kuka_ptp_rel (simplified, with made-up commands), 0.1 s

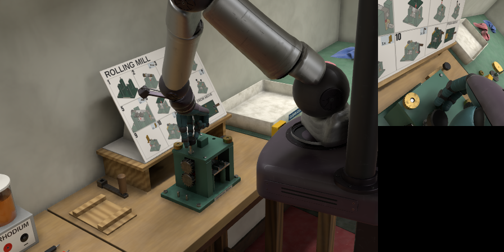R joints -39 47 -46 118 -12 23 96, 455 -102 186, -1 0 -100, 17 -99 0, 39, tips 15 20 124, 24 74 126, 6 74 125, -10 40 66, -22 39 59. Torso joints 859. Camera -195 950 798, 48 -77 -42, -86 -50 -6

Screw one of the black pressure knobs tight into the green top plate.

PTP_REL {A1 2.42, A2 -0.91, A3 -0.43, A4 2.78, A5 -6.21, A6 -10.58, A7 -6.10}
